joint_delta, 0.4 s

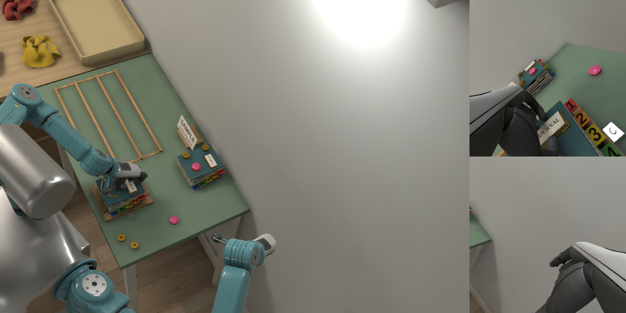R joints 74 83 -51 115 -107 77 -144, 468 -413 334, 0 0 -100, 100 -9 0, 72, tips 15 -12 123, 16 106 124, 6 44 74. L joints 74 41 -103 116 23 -62 81, 444 114 67, 0 -2 -100, -96 27 -1, 18, tips 17 -24 106, 17 -70 108, 7 -43 72. Torso joints 332. Base. Camera -103 -664 1665, 47 33 -82, 70 -70 12

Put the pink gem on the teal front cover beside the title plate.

R500500500500500500500499t500500500i500500500m500500500 L515504509518521484493507t500505500i500495500m500499501 B500500500
